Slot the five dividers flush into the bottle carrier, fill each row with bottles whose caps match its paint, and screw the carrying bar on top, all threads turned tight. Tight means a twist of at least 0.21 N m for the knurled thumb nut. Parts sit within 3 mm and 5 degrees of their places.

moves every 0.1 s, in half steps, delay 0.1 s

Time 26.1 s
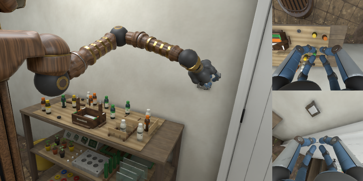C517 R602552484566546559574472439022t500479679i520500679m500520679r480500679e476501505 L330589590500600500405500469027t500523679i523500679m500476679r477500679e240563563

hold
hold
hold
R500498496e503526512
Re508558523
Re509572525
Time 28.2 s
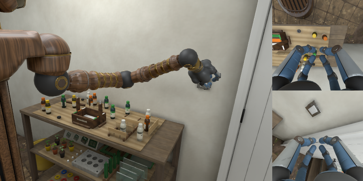C517 R602552484566547559574472439022t500479679i520500679m500520679r480500679e487564506 L330589590500600500405500469027t500523679i523500679m500476679r477500679e240563563

Re514560468
Re513558466
Re515556460
Re515556459
Re513552459
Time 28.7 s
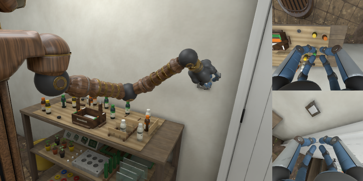C517 R602552484566547559574472439022t500479679i520500679m500520679r480500679e492581496 L330589590500600500405500469027t500523679i523500679m500476679r477500679e240563563

Re514548457
Re513546455
Re512542453
Re512540453
Re513538451
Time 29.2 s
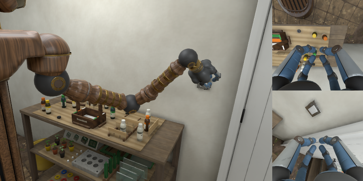C517 R602552484566547559574472439022t500479679i520500679m500520679r480500679e496593483 L330589590500600500405500469027t500523679i523500679m500476679r477500679e240563563

Re511536451
Re509528457
R499500498
hold
R497498499
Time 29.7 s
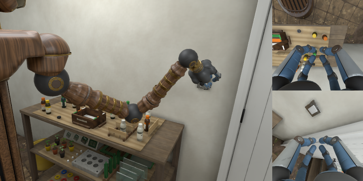C517 R602552484566546559574472439022t500479679i520500679m500520679r480500679e499601472 L330589590500600500405500469027t500523679i523500679m500476679r477500679e240563563

hold
hold
Re502504495
Re507512475
Re508520459
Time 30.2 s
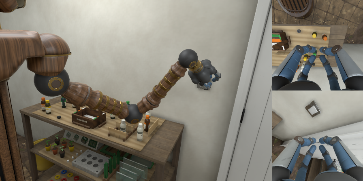C517 R602552484566546559574472439022t500479679i520500679m500520679r480500679e499602472 L330589590500600500405500469027t500523679i523500679m500476679r477500679e240563563

Re510522454
Re511522451
Re511518449
Re509516450
Re509514450
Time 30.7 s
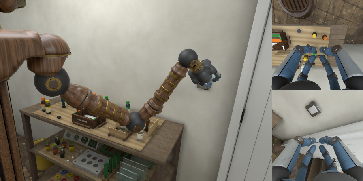C517 R602552484566546559574472439022t500479679i520500679m500520679r480500679e502607459 L330589590500600500405500469027t500523679i523500679m500476679r477500679e240563563

Re509514450
Re509512450
Re508508453
hold
hold
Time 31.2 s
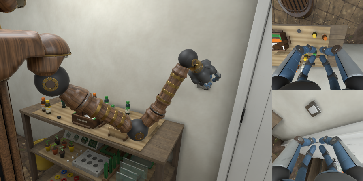C517 R602552484566546559574472439022t500479679i520500679m500520679r480500679e505610445 L330589590500600500405500469027t500523679i523500679m500476679r477500679e240563563

hold
R471502534502488505500
R444506571504476509500
R434506584505472511500e492502526
R432506580505472511500
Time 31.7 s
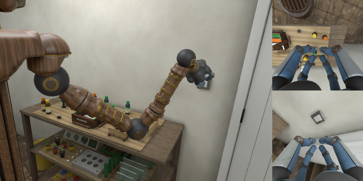C517 R596553492559547566580475446022t500479679i520500679m500520679r480500679e504610447 L330589590500600500405500469027t500523679i523500679m500476679r477500679e240563563

R430504574505470511500
R428500571506470513500 L503500497
R427498567506470513500e496496517 L521506497e510480513
R424496566505470511500e505500487 L543514499e516454521
R426496561505472511500e510500469 L567520499e527428532
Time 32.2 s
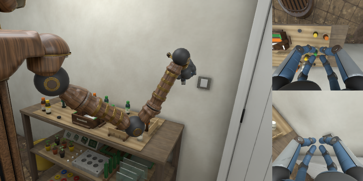C517 R574554516531549581595488471022t500479679i520500679m500520679r480500679e502611453 L334590590500600500405500469027t500523679i523500679m500476679r477500679e241561564

R425496557506472513500e513498464 L582524497e540408537
R423494554506470513500e516496462 L589526498e552408538
R423492549507468512500e514494472 L589526498e567448543
R422490545506470513500e511492480 L590526500
R419492540503470512500e507492495 L591528499
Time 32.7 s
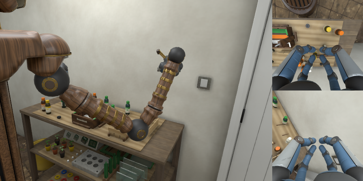C517 R552553533503547588600499497022t500479679i520500679m500520679r480500679e505610445 L357598590499600500405499469027t500523679i523500679m500476679r477500679e253540574

R423502529498470510500e509490492 L591530497501502497500
R430516520491474508500e516486478 L591528499
R451532508483480505500e523478464 L591528497
R471546499476486500500e528472455 L591528497
R485552496472490495500e531464451 L591530497
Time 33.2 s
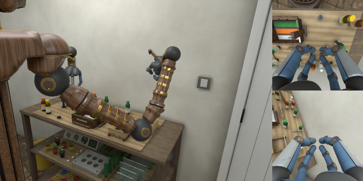C517 R534559539481555581598507518022t500479679i520500679m500520679r480500679e509607439 L383606590499600500405499470027t500523679i523500679m500476679r477500679e277543585

R492552492471494493500e532458453 L591530497
R498548490472496491500e529454461 L590528500
R500546489472496491500e528452470 L587528499
R501542488470496491500e528448475 L582526499
R502540486470498491500e528444479 L578526498501502497500
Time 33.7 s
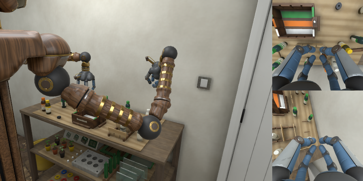C517 R533574537483577562598505521022t500479679i520500679m500520679r480500679e517596426 L409615590499600499405499470027t500523679i523500679m500476679r477500679e302547590

R504534483471498489500e526440480 L561520499
R505530481471498489500e526436484 L541514499
R502526479472496491500e525432487 L520504500
R504524479472496491500e523428492 L504500498
R505520476472498491500e520426496
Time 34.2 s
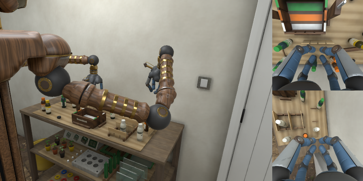C517 R535585531489592538597502523022t500479679i520500679m500520679r480500679e524579420 L422619590499600500404499471027t500523679i523500679m500476679r477500679e317550590

R505516476470498491500e518424501
R506512473470496491500e516420506
R508510474472496491500e513420510
R508506473473498492500e509420511
R506506478473498494500e506420519
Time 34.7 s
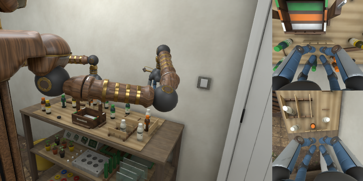C517 R538590523497599510597500525022t500479679i520500679m500520679r480500679e528558418 L422619590500600500404500471027t500523679i523500679m500476679r477500679e317550590

R505526502482498495500e503436527
R506554528e502466530
R508570542e499500538
R509574546e498528545
R509574544e496542545
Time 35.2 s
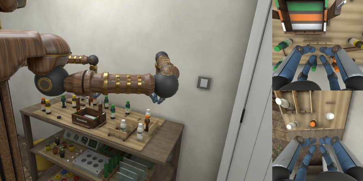C517 R541604528499600499597501526022t500479679i520500679m500520679r480500679e529545424 L422619590500600500404500471027t500523679i523500679m500476679r477500679e317550590

R505568541e495540548
R502554534e495530537
R500538524
R499518512
L497498499
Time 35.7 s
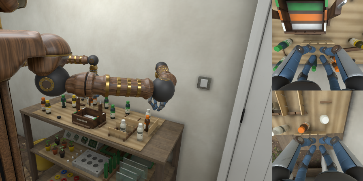C517 R543619537499600499597501526022t500479679i520500679m500520679r480500679e528553433 L422619590500600500404500471027t500523679i523500679m500476679r477500679e317550590

hold
hold
hold
hold
R496496502 L496498500
R495496502 L494498501
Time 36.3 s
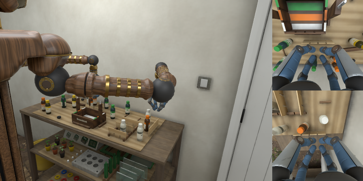C517 R543619537500600500597500526022t500479679i520500679m500520679r480500679e528554434 L422619590500600500404500471027t500523679i523500679m500476679r477500679e317550590

R494496501
hold
hold
R497500484502500505500t500499500i502500500m500502500r498500500 L497526499
R496500467507498512500t500497500i504500500m500503500r496500500 L497552497
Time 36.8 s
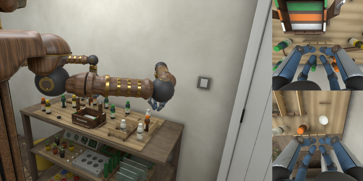C517 R543619537499600500597501526022t500479679i520500679m500520679r480500679e528554434 L421620591500600500404500471027t500523679i523500679m500476679r477500679e316550590

R499502452510498518500i503500500m500503500 L498564495
R497504444512498521500r498500500 L496564495
R497504443512496523500e496534441 L496556495
R496504447511496521500e495528448 L497546497
R497502458509498516500 L497536499500502500500
